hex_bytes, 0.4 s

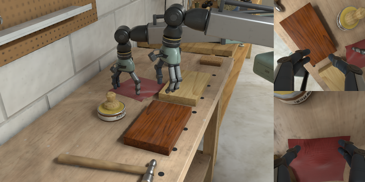R -74 586 1127, 0 100 1, -80 -1 60, 100, tips 0 -59 145, 12 58 147, -12 58 147. L 76 462 906, -13 99 2, -49 -8 87, 48, tips 0 33 146, 12 -32 147, -12 -32 147. Camera 615, -2 47 88, 100 5 0

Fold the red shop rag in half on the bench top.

80680684C8008008003448008008008008008008008008008008008008008008009EE800800800800800800800800800
